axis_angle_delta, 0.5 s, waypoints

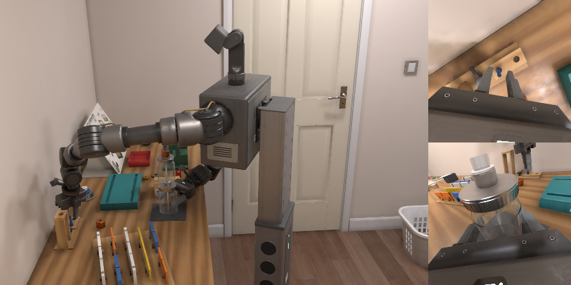R 336 59 57, 41 88 -24, 91 -42 0, 79. L 643 302 53, 19 -7 -98, -34 -94 0, 30. Base. Camera -464 1656 1016, 32 -87 -37, -94 -34 -1

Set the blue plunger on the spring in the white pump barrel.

right position: 0.0 0.0 0.0; rotation: -0.80 -0.54 -0.28 0.1; gripper: 7.1
left position: 0.0 0.0 0.0; gripper: 0.0
base: 0.0 0.0 0.0
